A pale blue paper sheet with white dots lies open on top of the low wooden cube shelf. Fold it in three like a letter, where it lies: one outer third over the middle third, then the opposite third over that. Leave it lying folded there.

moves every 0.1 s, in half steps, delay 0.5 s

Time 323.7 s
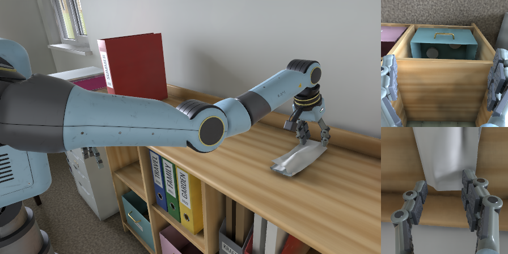C525 R586595417532593516435509576044e500552367 L390640480500600500433500575104e324602439

R498494501492498493500
R498478505481498485500
R496458500481500485500
R488440493486502489500
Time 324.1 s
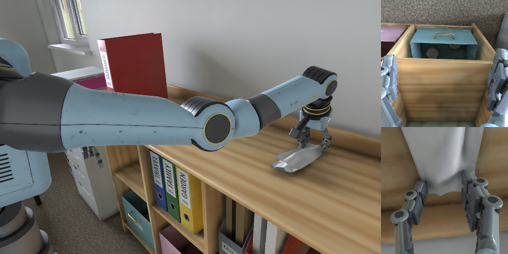C525 R586598416521593530435490576044e503550363 L390640480500600500433500575104e324602439

R466434472488500499500
R451436459490500507500
R461458465493500508500
R484482485
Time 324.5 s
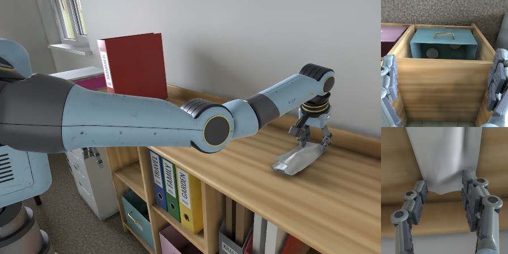C525 R586595417526594524434499575044e502551364 L390640480500600500433500575104e324602439

hold
hold
R497498499
hold
